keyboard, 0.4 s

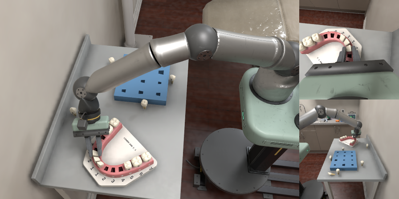R -182 837 369, 6 83 -56, -100 1 -8, 19. Base. Camera 904, 0 82 57, 100 0 0

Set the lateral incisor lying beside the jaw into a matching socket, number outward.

> f1 w1 z15
